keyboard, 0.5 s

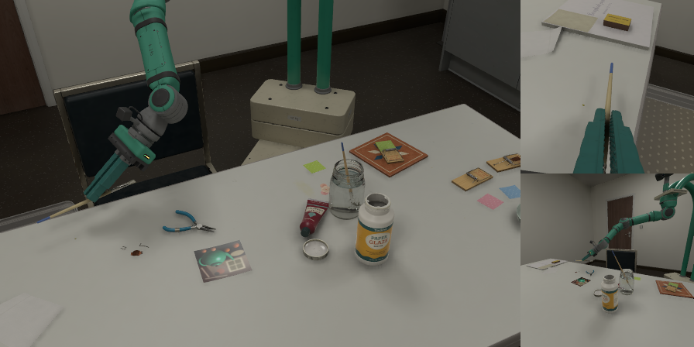R -418 752 952, -66 58 -48, -58 0 81, 7. Camera 823, -2 60 80, 100 4 0

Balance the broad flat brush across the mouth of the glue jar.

> d92 r38 s50 q7 x7
